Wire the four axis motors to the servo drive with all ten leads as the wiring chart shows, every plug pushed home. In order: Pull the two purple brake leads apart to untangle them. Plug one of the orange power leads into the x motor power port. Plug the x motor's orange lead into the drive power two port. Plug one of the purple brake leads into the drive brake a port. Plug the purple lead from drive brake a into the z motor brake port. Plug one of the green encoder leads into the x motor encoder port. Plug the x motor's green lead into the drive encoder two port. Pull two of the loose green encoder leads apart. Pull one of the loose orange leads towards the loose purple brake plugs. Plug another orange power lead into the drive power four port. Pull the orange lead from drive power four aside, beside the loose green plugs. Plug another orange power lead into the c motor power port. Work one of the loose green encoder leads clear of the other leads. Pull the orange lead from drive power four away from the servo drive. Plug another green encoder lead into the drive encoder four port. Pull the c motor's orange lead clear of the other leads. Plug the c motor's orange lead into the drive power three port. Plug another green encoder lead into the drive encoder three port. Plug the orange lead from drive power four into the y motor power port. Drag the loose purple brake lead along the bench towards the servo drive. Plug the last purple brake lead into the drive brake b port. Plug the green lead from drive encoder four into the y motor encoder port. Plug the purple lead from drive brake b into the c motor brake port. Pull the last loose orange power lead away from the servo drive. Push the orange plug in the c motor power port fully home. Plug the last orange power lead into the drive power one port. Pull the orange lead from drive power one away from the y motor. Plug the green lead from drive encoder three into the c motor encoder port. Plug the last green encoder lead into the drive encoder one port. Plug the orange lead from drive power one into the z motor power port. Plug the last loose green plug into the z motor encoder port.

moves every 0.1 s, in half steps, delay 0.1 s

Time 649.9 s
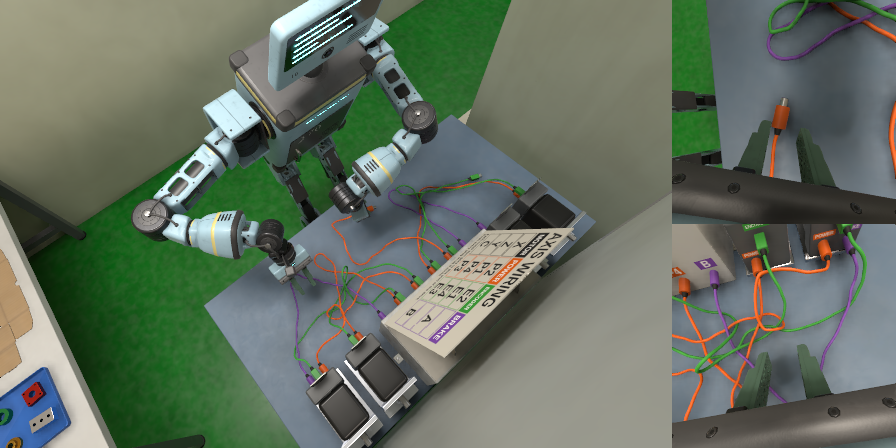C564 R461768327537582457424500435031e365713359 L506786403531590532533521408030e547713432

hold
hold
hold
L501506502
L504514507
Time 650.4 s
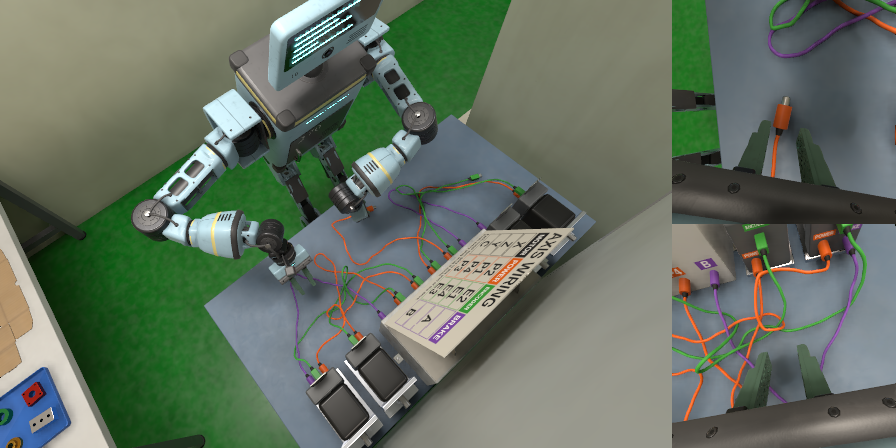C564 R461768327537582457424500435031e365713360 L506787404531590531532521408030e547714432

L509524513
L511530515
L508532510
L502530507500502500500
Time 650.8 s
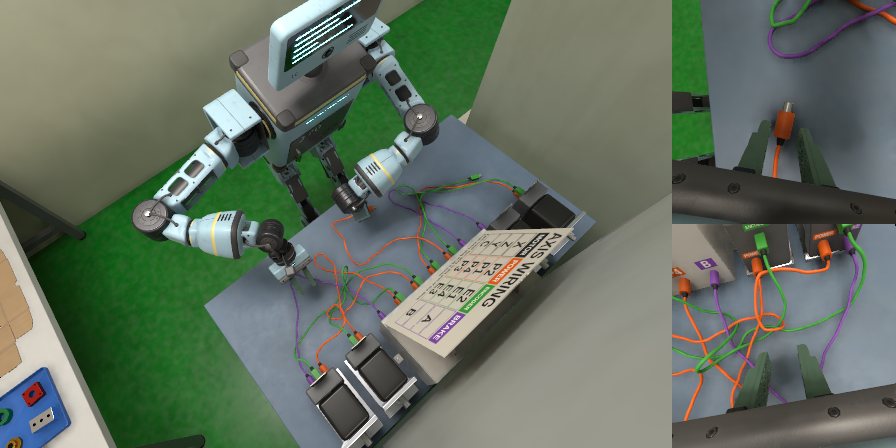C564 R462768327537582457424500435031e365713359 L508793406531590531533521408030e549717433

L501522504
L500514502
hold
L500502500
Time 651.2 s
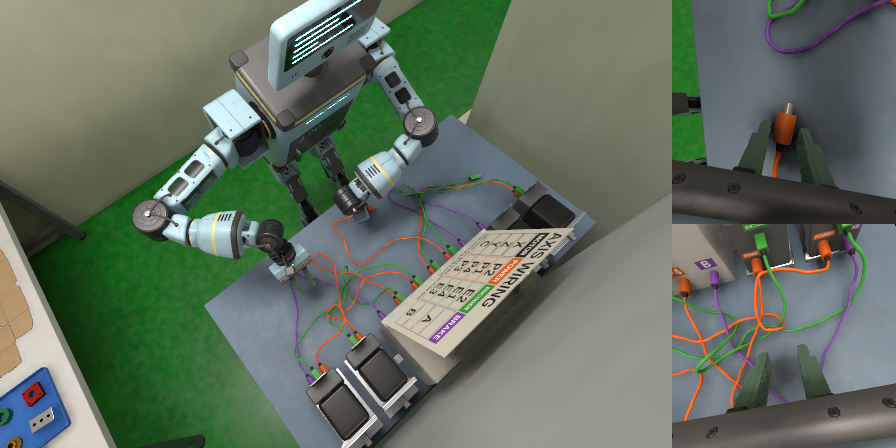C564 R461768327537582457424500435031e365713359 L508797407531590531532521408030e548719434

L500500500500500500469
hold
hold
hold
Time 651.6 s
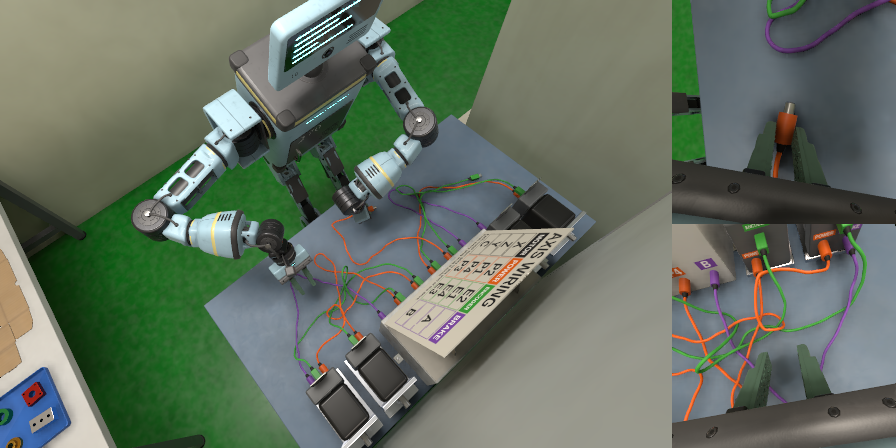C564 R461768327537582457424500435031e365713359 L508797407531590531532521408019e548719434

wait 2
L494500499
L484496496e487494493
L475486494e480488489
L473474491
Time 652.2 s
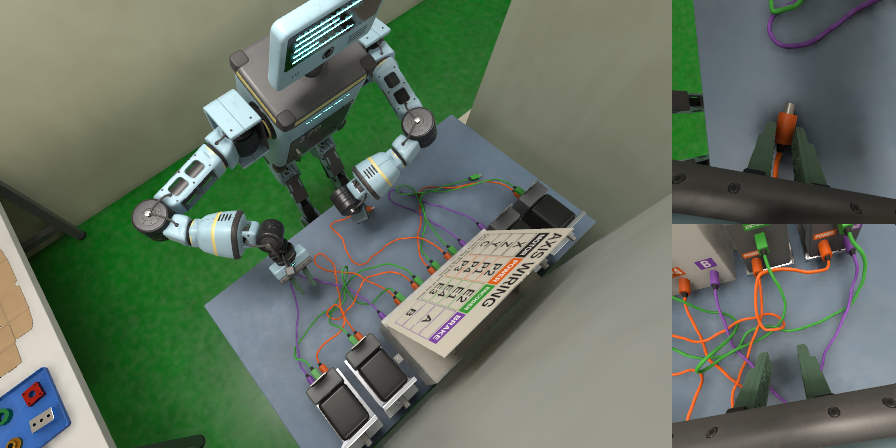C564 R462769327537582457424500435031e365713359 L505796406531590531532521408019e546718432

L487450493498504500500
L509430496498508500500
L542420498498514500500
L566420498498522500500
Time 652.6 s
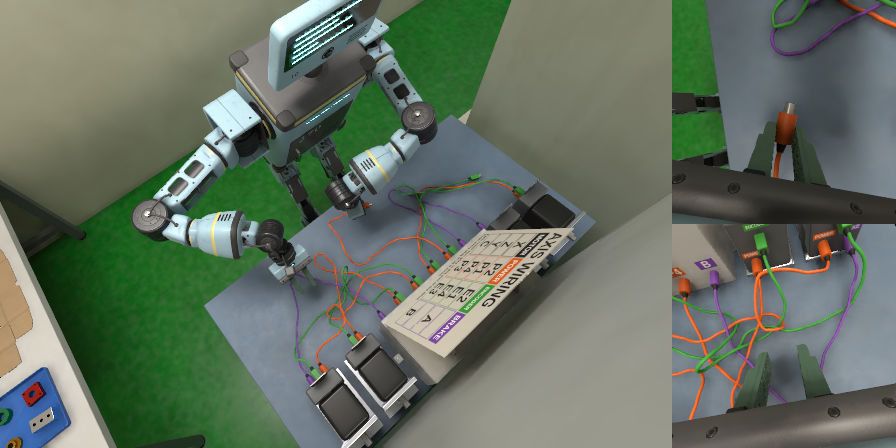C564 R461768327537582457424500435031e365713360 L507782405533590528526519405019e549710433

L587436497496528499500
L602456496494534499500e570450550
L614478495492540500500e577464562
L621494495492544500500e577476571
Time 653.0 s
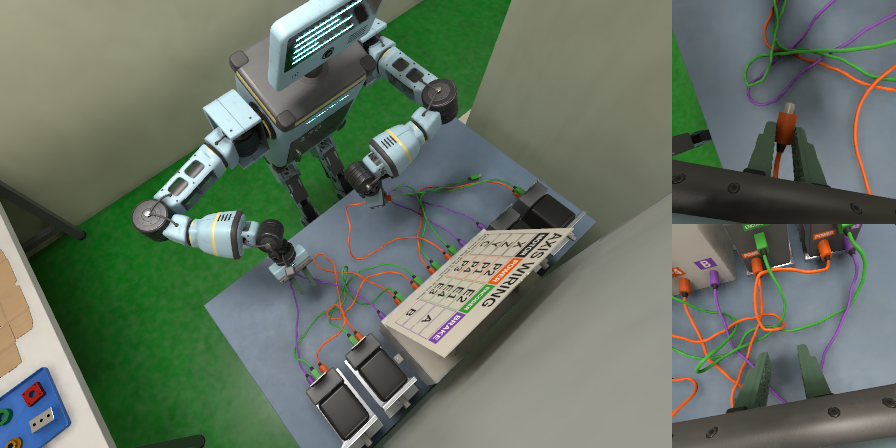C564 R461768327537582457424500435031e365713360 L529772404539591514501515401019e564700444

L625500496492544500500e575482578
L623500495492544500500e574488586
L620500497494546501500e568494591
L621500495493546502500e561496595
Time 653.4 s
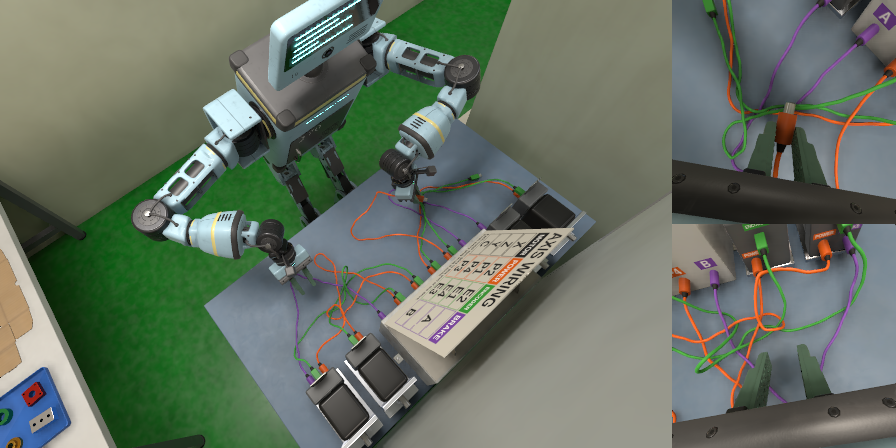C564 R461769327537582457424500435031e365713360 L552772403540592498472510405019e577697458

L620500497493546504500e554500600
L618502496493544504500e544506595
L614512497493542502500e535516585
L608524498493538502500e526526570
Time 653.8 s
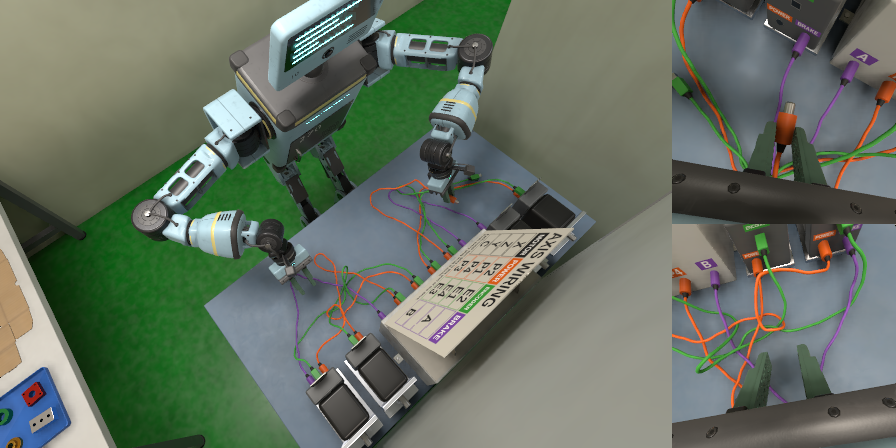C564 R462768327537582457424500435031e365713360 L578773402533592480441504419019e588698479

L599544498495530503500e517532547
L586562494498522501500e509538523
L567564486498514500500e502538499
L552552480498508500500e498532485
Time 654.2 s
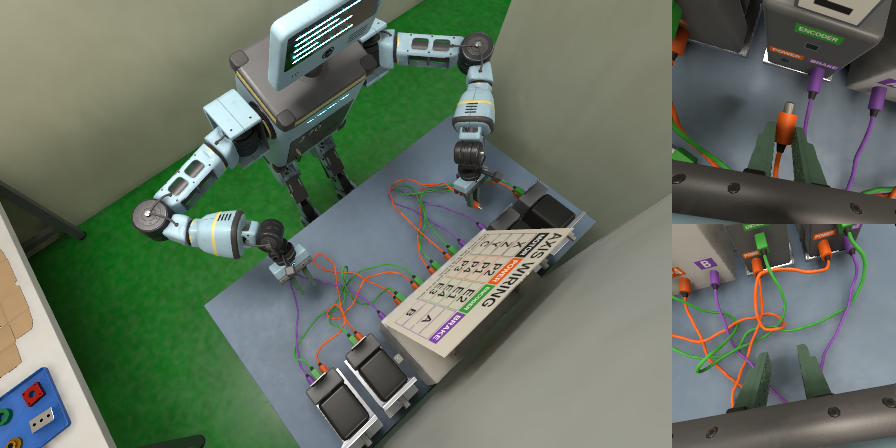C564 R462768327537582457424500435031e365713360 L599783401526592471426500433019e592705489

L531538481e496524483
L516518483e496512483
L504510491
hold
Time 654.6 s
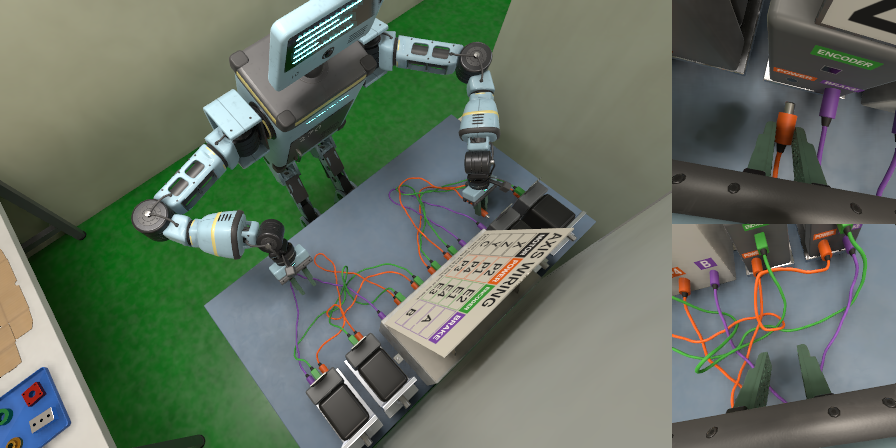C564 R462769327537582457424500435031e365713359 L605790398525592470424500435019e592710486

hold
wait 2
L502500499
L505498495
L508498494
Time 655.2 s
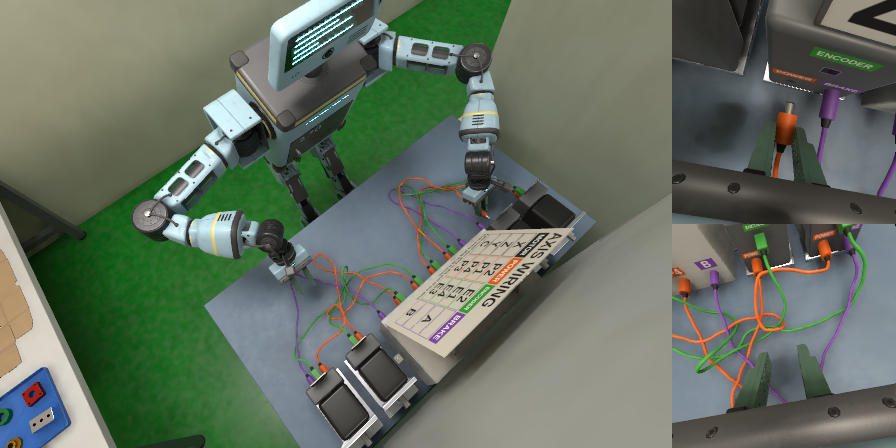C564 R461768327537582457424500435031e365713359 L605790397525592470424500435019e592710485

L510500494
L507500496
L508500494500502500500
L508500494
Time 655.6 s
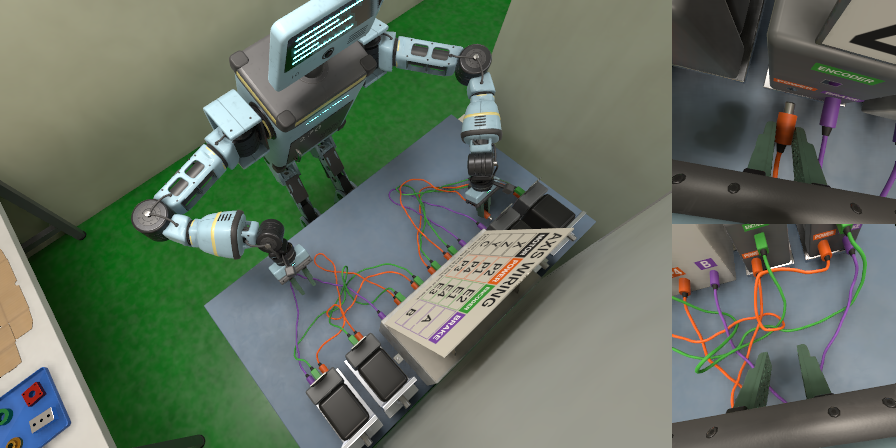C564 R461768327537582457424500435031e365713359 L607790396525592470424500435019e591711484

L508500494
L508498494
L508500494
L508500494
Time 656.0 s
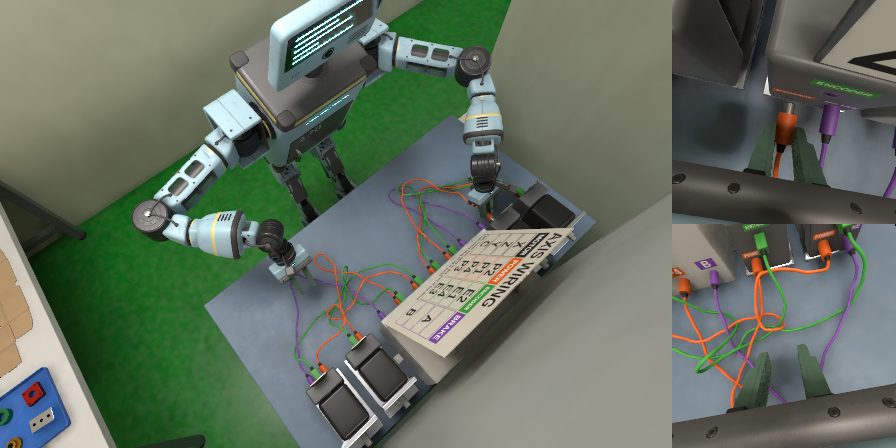C564 R461768327537582457424500435031e365713359 L609790395525592470424500435019e591711483

L508500492
L506500491
L506500491
L509500490
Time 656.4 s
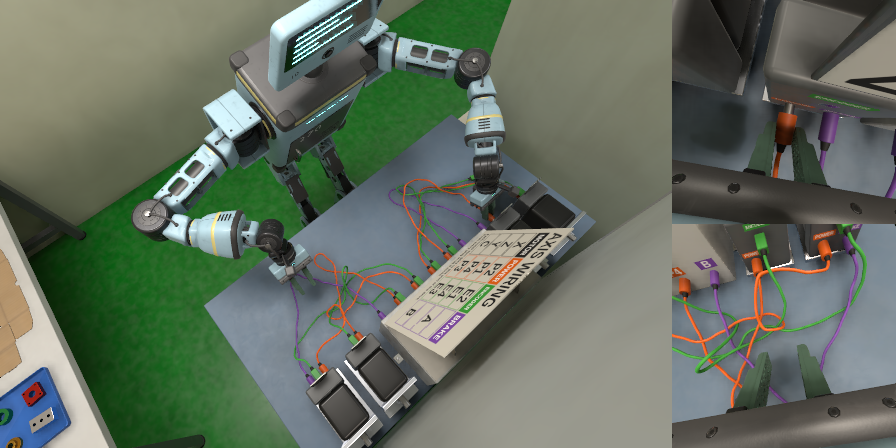C564 R461768327537582457424500435031e365713359 L610790393525592470424500435019e590712481

L511500488498500500500
L512502486
L512502486497500497500
L514502485
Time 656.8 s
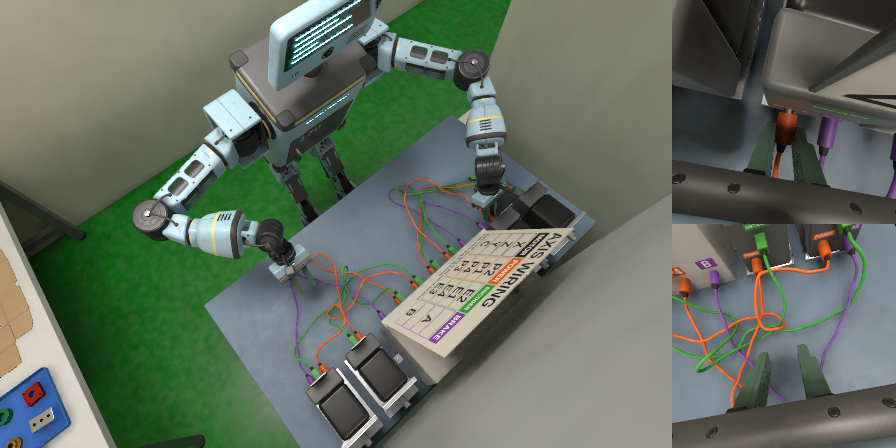C564 R461768327537582457424500435031e365713359 L611790392525592471424500435019e590712480

L514502483
hold
hold
hold
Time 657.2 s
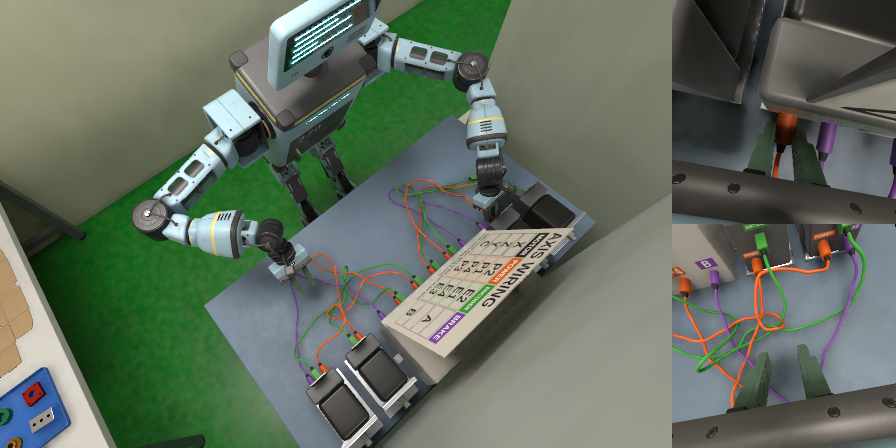C564 R461768327537582457424500435031e365713359 L612790391525592470424500435019e590713479

L508500492
L505500495497500497512
L502500499
L500502502
hold
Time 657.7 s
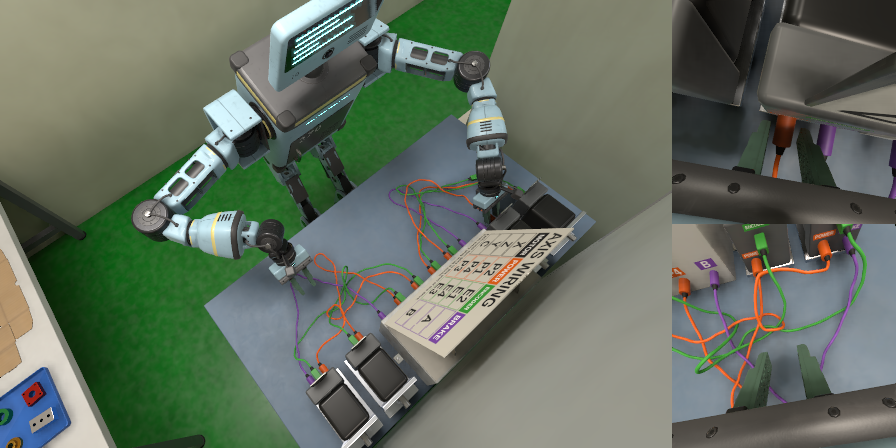C564 R462769327537582457424500435031e365713359 L612790391526592469424500435031e590712480

L497496503
L494484507e502482507
L491470512500498500500
L486458525498490500500
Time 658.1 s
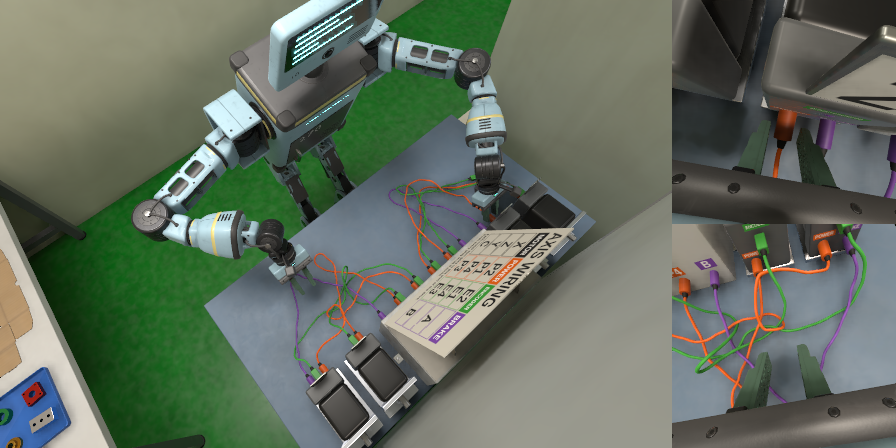C564 R462768327537582457424500435031e365713360 L611787393526591469424500435031e591709482

L482458539498480500500
L485474554499466498500
L486494565499450498500
L488504565499442496500
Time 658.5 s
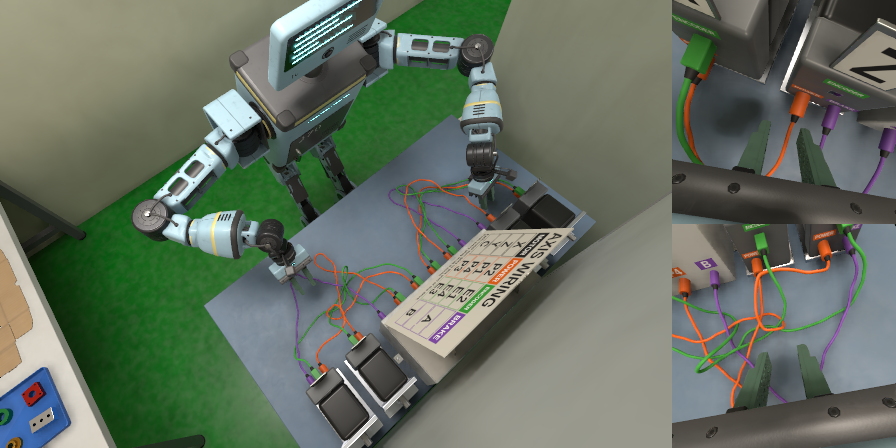C564 R461768327537582457424500435031e365713360 L607781404535590475443500418031e593705490

L489504561499438496500e501494511
L490504555499436496500e499494498
L491504553499436496500e498498491
L489508561499436494500e499506494
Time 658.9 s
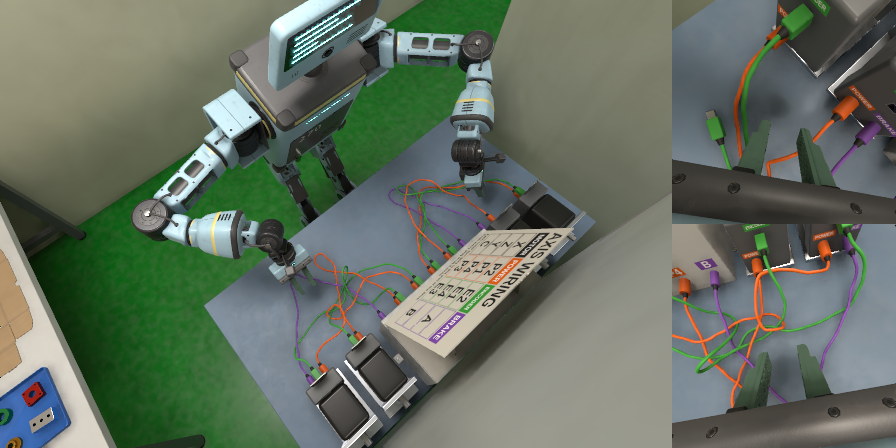C564 R461768327537582457424500435031e365713359 L605782417546589494486500401031e593704491

L487512571501438494500e501510502
L484518574501446496500e503510513
L485526570500456498500e504512517
L492526550500472498500
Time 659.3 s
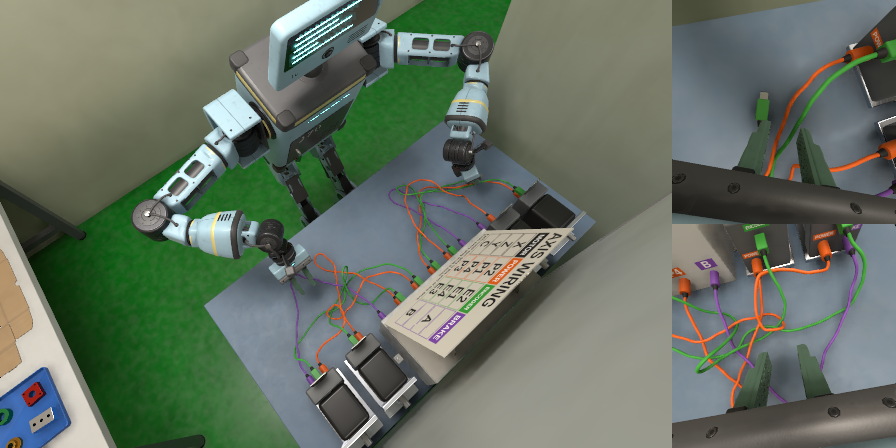C564 R461768327537582457424500435031e365713360 L602785432548587513527500404031e593707494

L498522524502486499500
L501510506
hold
L500500500
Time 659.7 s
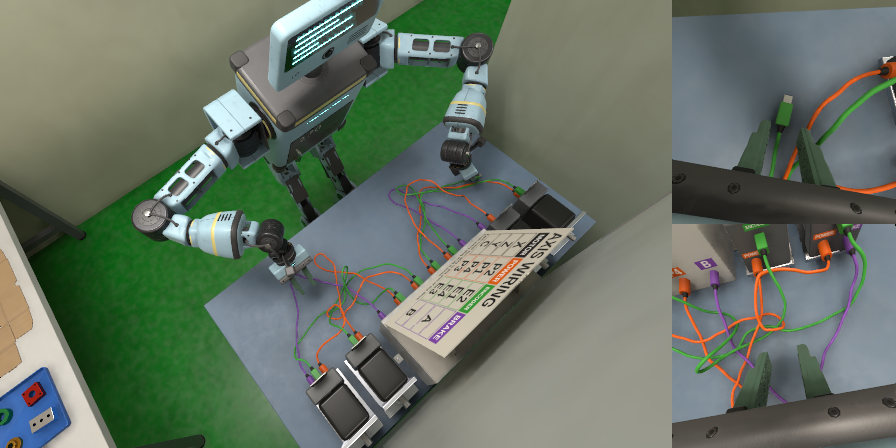C564 R461768327537582457424500435031e365713359 L602788435547586517533501406031e594708494

hold
L502500500500500500495
L506506501
L511512505500502500500
L518522509500504500500
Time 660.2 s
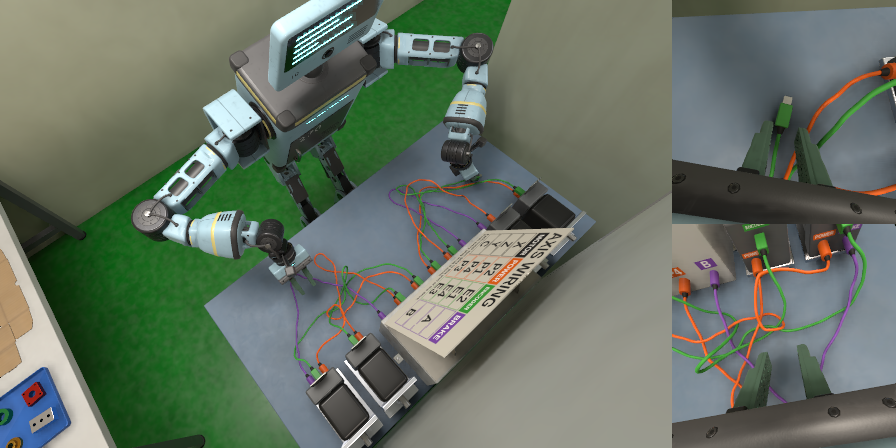C564 R461768327537582457424500435031e365713359 L603789436547586517533501405026e594708494

L522528510500504500500
L517532508500504500500
L511530505
L506524501
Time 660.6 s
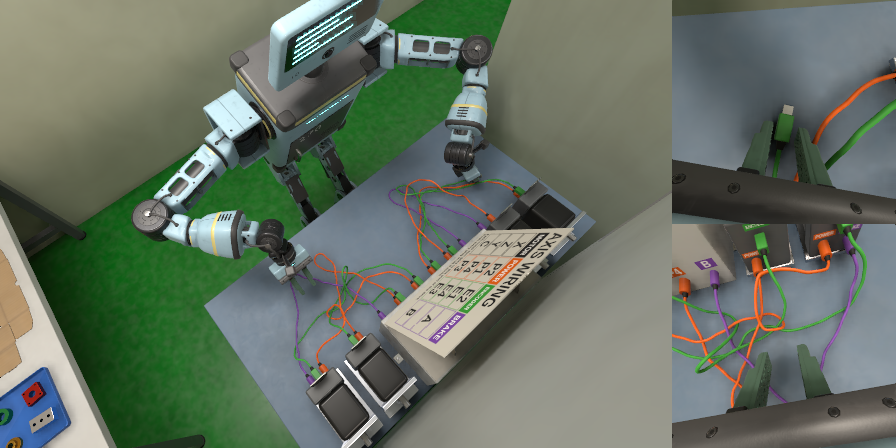C564 R461768327537582457424500435031e365713360 L607796437548586516530501405026e594712496

L504516501
L502508500
hold
hold
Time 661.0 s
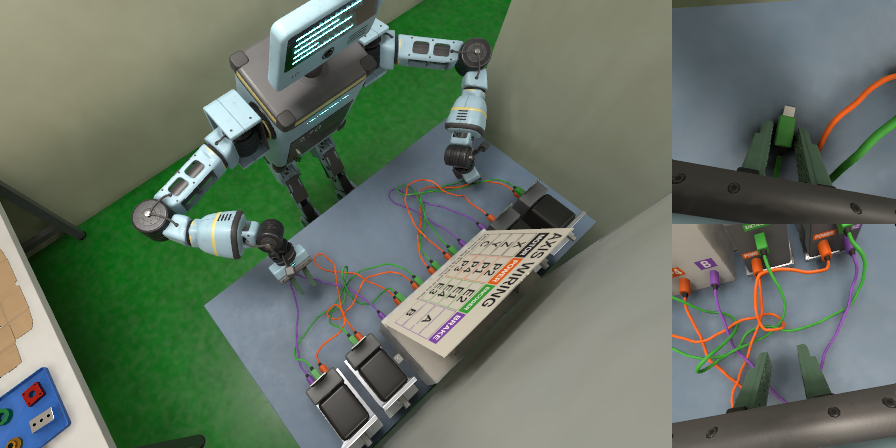C564 R461768327537582457424500435031e365713359 L607798438548586516530501405026e594713496

L498500500500500502474
hold
hold
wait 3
L497494497
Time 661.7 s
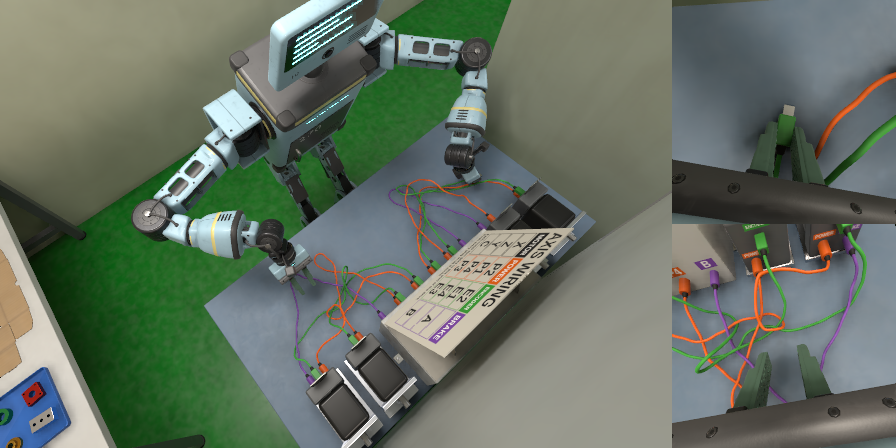C564 R461768327537582457424500435031e365713359 L607798437547587515530501405016e594713496

L493486496
L487466495500506500500e500478500
L483446494500514498500e501466511
L480430491500528498500e502462525
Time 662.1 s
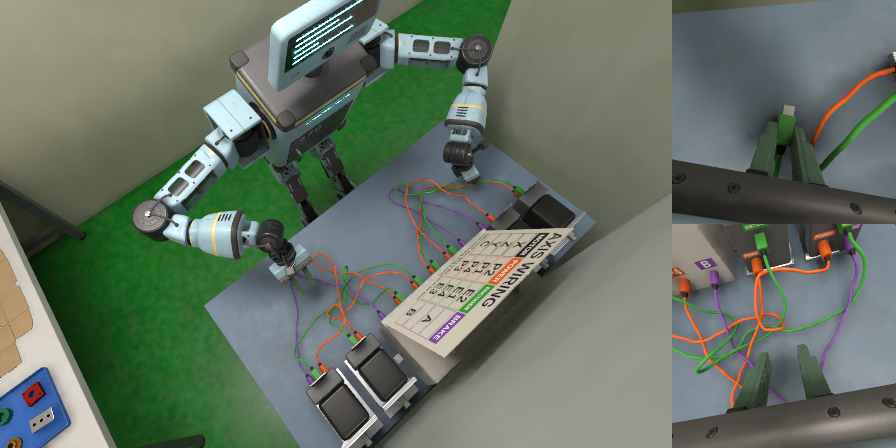C564 R462768327537582457424500435031e365713360 L605791436548587513525500403016e594709497

L479424485500540500500e502460533
L483432467500552500500e500464525
L483448451500558500500e499472514
L488466431500560500500e497482495
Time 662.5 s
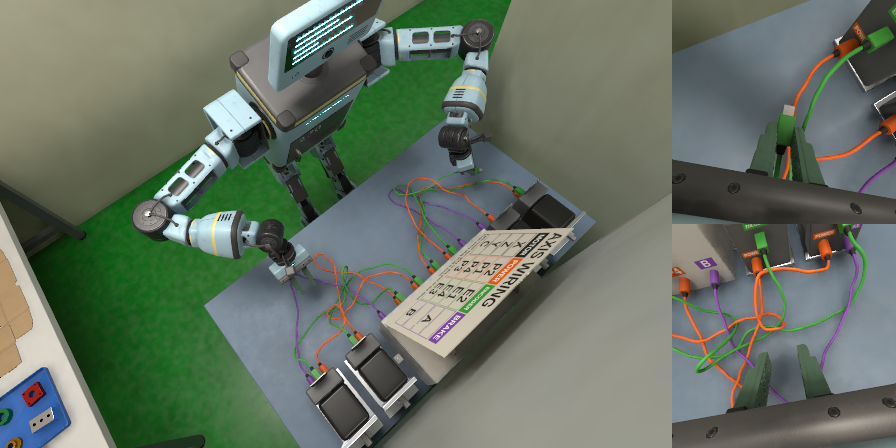C564 R461768327537582457424500435031e365713360 L600777430550586494488500401016e594701502

L493484420500562500500e498490485
L493494420500562500500e498496483
L494494424499560498500e499498487
L494498422498556500500e497502472
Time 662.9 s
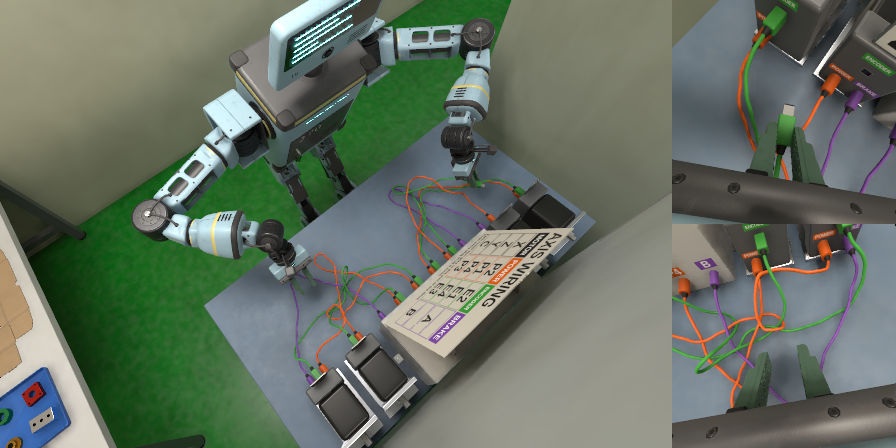C564 R462768327537582457424500435031e365713359 L599774415544586475450501414016e594700499

L496502415500550500500e494504457
L506508419500534500500e492506451
L512516435498520500500e491510452
L514518460498510500500
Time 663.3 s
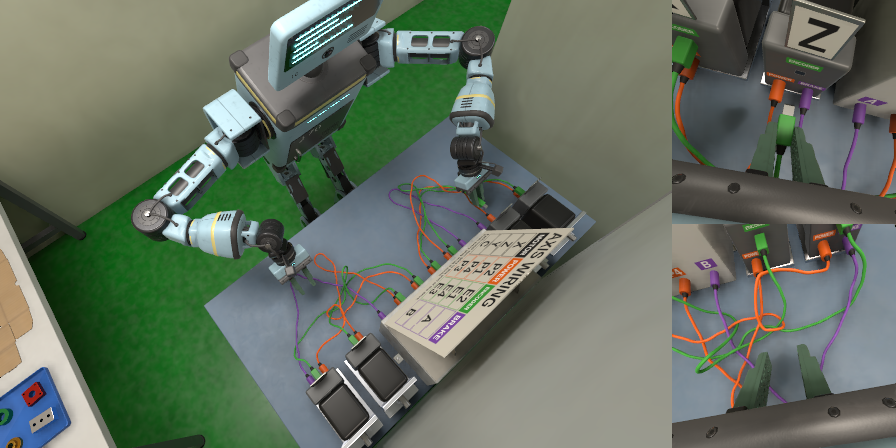C564 R461768327537582457424500435031e365713359 L600776396533586462424501435016e592701488

L513514481
L508508492
hold
hold
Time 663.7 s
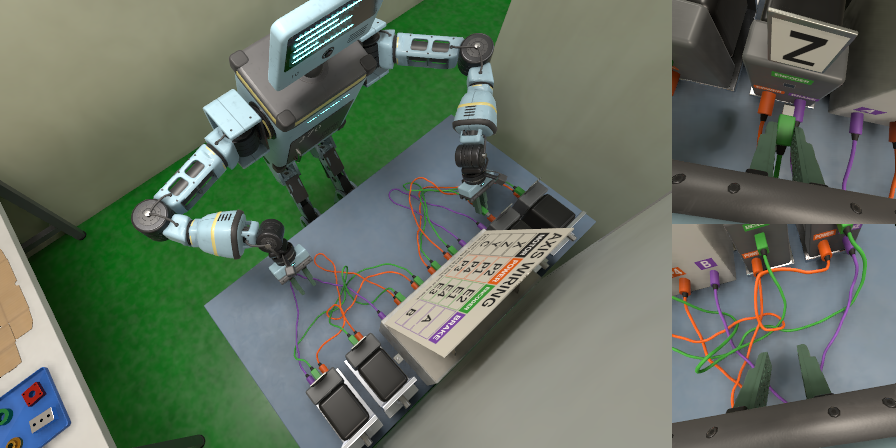C564 R462768327537582457424500435031e365713360 L602778393533586461423500436016e591703486

hold
L502500500
L505500497
L507498496
L508498494500502498500
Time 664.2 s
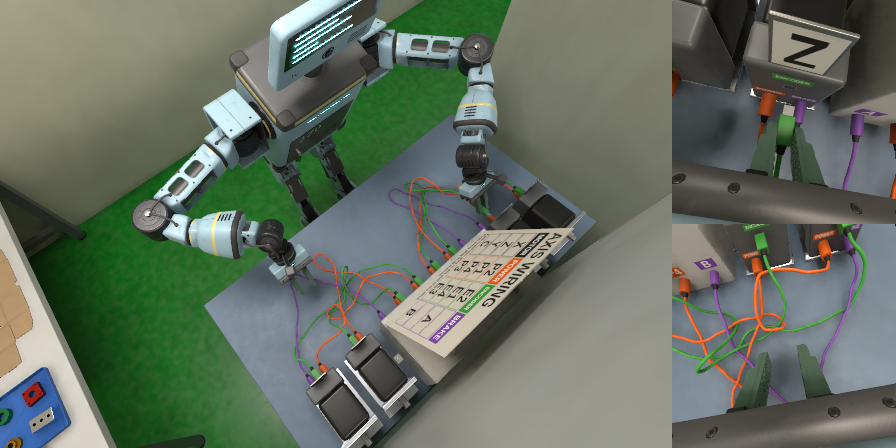C564 R461768327537582457424500435031e365713359 L602778393533586461423500436016e591703486

L510498494
L510500494
L508500494
L508498494
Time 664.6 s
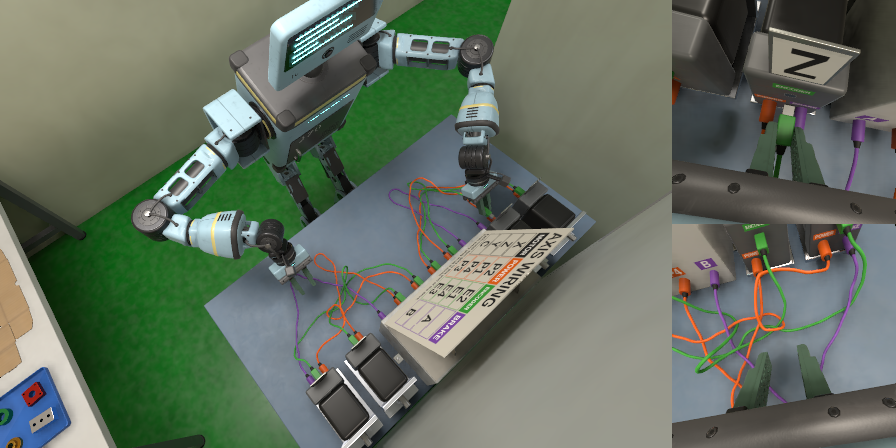C564 R461768327537582457424500435031e365713359 L604778391533586461423501436016e591703485

L508498494
L506500493
L506500491500500498500
L506500491
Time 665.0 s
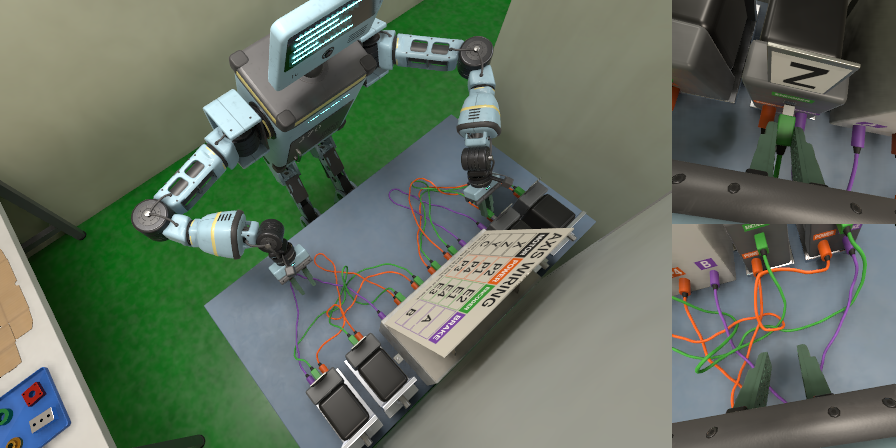C564 R461768327537582457424500435031e365713359 L606778390534586461423502436016e591704483

L506500493
L508500492
L509500490
L509500490
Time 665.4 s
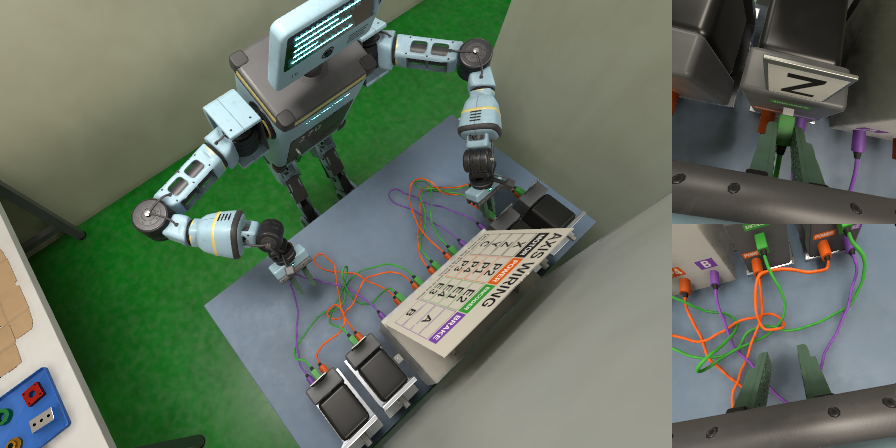C564 R461768327537582457424500435031e365713359 L607778388534586462423502436016e590704482

L509500490
L512500486
L514500485497500497500
L516500483
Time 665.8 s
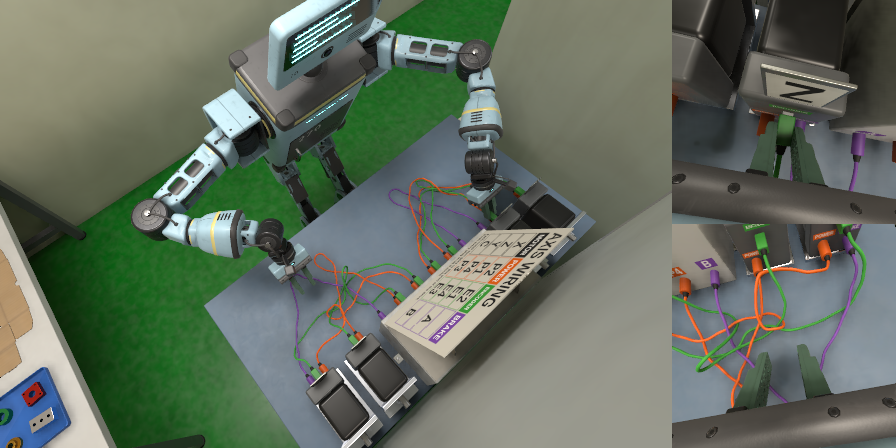C564 R461768327537582457424500435031e365713360 L608778387534586462423502436016e590705481

L512500486
hold
hold
L509500490
L506500493497502497514
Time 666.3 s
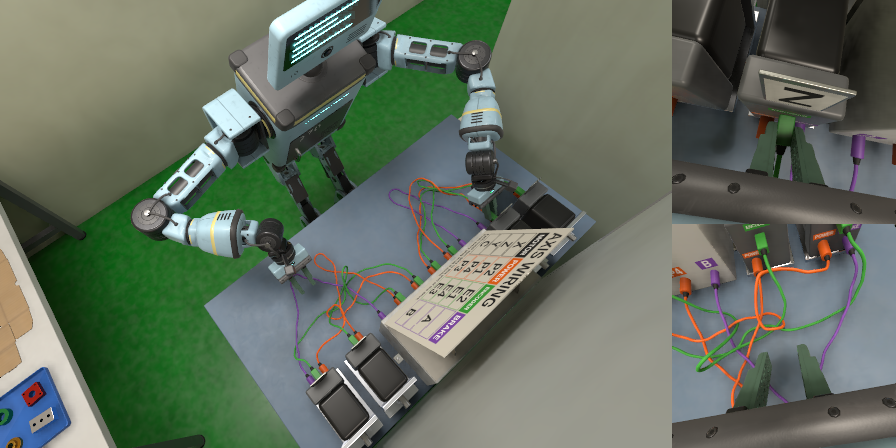C564 R461768328537582457424500435031e365713359 L608778387534586462423502436016e590705480

L503500497
L499502504
hold
L497498505
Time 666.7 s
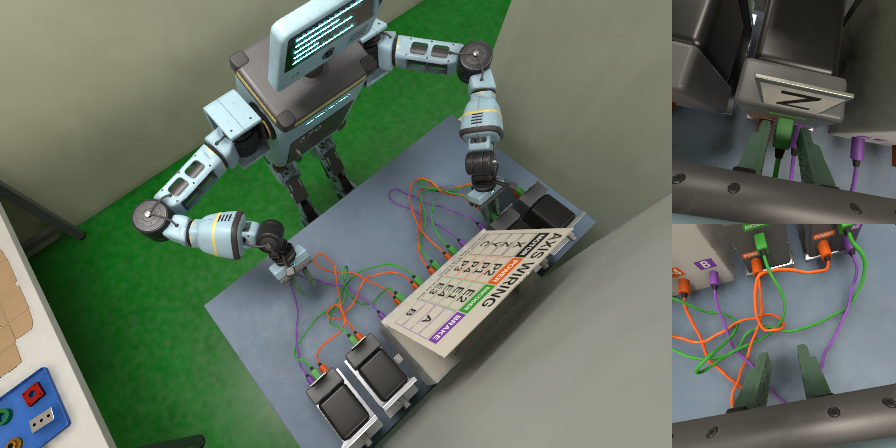C564 R462769327537582457424500435031e365713359 L608778387534585461422502437030e590705481

L495492505e501488506
L491480510e501480511
L481464520
L467458533
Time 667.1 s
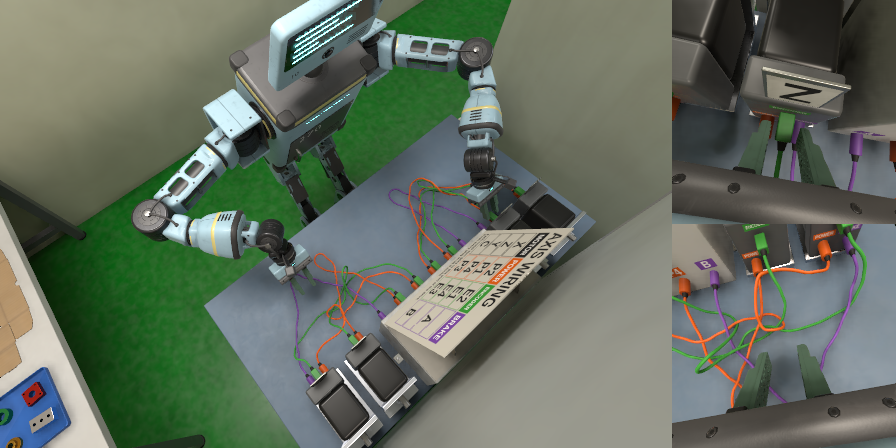C564 R462768327537582457424500435031e365713360 L607776388535585461423502437030e590702483

L449466547498498500500
L435480556496498499500e508480549
L425492564496500499500
L419498569496500499500
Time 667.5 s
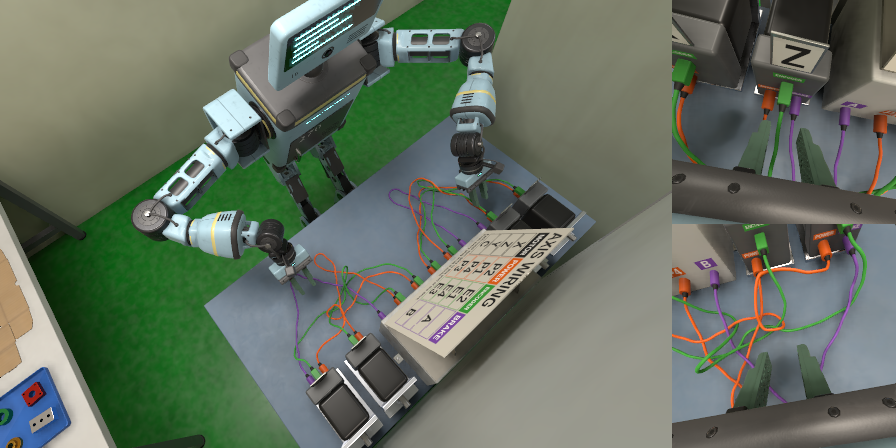C564 R461769327537582457424500435031e365713360 L595768400536584459423501436030e593697495

L421502569496498499500
L426504564496498499500e503502530
L443504548e502496519
L464502530500500500500
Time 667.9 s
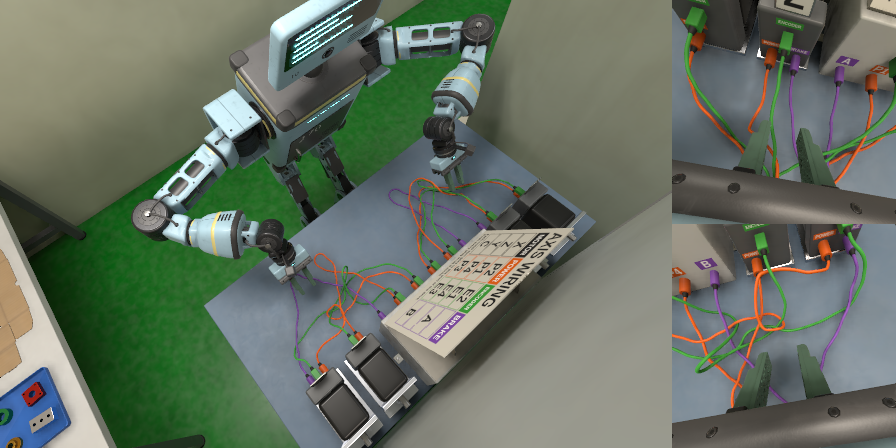C564 R461769327537582457424500435031e365713360 L578768414537582456423500436030e594698502

L483502512
hold
L500500500
hold
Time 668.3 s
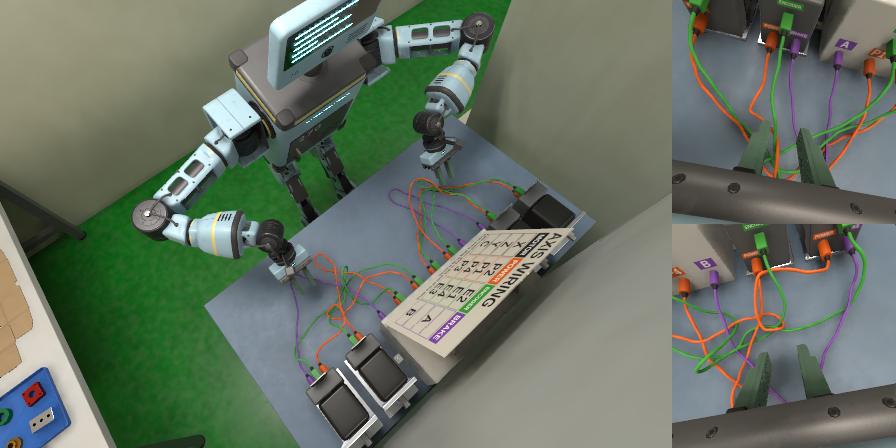C564 R462769327537582457424500435031e365713359 L575769417537582457424500436030e594698502

hold
hold
hold
hold
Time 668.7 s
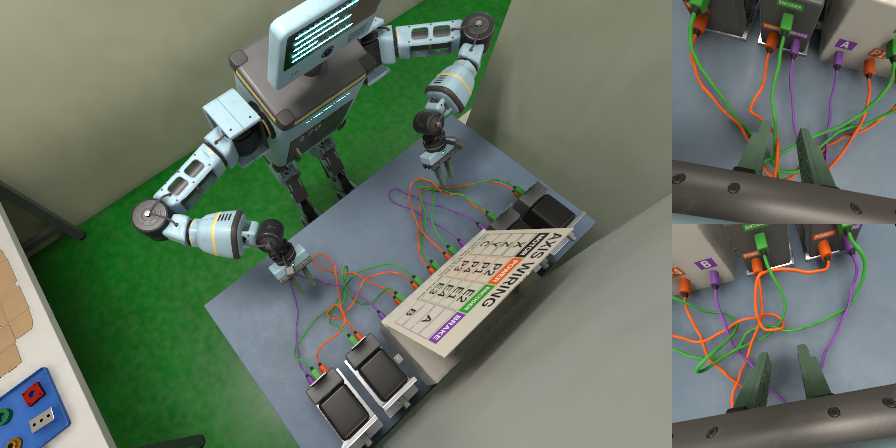C564 R461768327537582457424500435031e365713359 L575768417537582457423500436030e594698503

hold
hold
hold
hold
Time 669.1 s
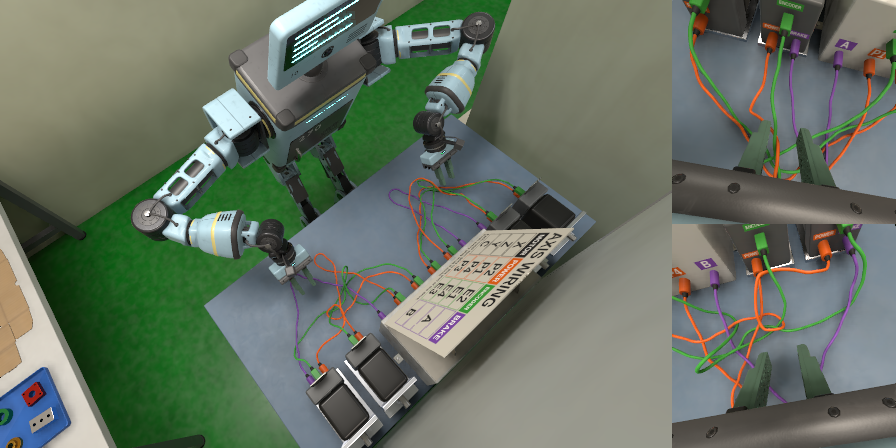C564 R461768327537582457424500435031e365713359 L575768417537582457423500436030e594698503

done
